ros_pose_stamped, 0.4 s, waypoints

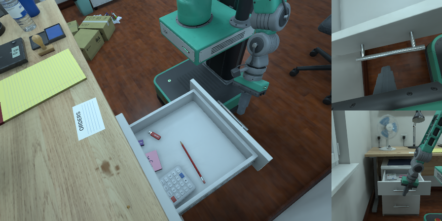R 119 405 514, 32 26 -91, 8 -97 -24, 0. Camera 521 630 1153, -20 -52 -83, -85 51 -12
pose: {position: {x: 0.1191, y: 0.4053, z: 0.5140}, orientation: {x: -0.977, y: -0.021, z: -0.167, w: 0.127}}
gripper: {position: 0.0000}

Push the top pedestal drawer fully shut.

pose: {position: {x: 0.1550, y: 0.4032, z: 0.5057}, orientation: {x: -0.977, y: -0.022, z: -0.169, w: 0.124}}
gripper: {position: 0.0007}
